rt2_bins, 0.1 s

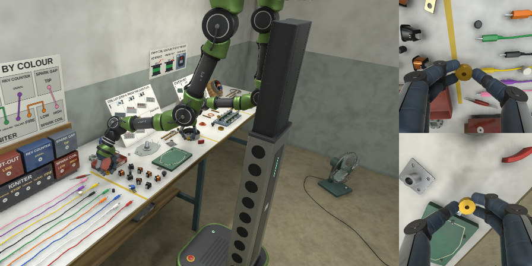R 406 -131 71, 0 0 -100, -79 -61 0, 17, tips 0 -17 145, 12 17 146, -12 17 146. L 493 423 74, 0 0 -100, 12 99 0, 17, tips 0 17 144, 12 -17 146, -12 -17 146. Base. Camera -458 1239 914, 45 -78 -45, -84 -53 9

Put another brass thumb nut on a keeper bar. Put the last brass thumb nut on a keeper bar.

0 128 128 129 128 128 128 250 128 128 128 128 128 128 128 128 128 128 128 128 128 129 128 251 128 128 128 128 129 128 128 129 128 128 128 128
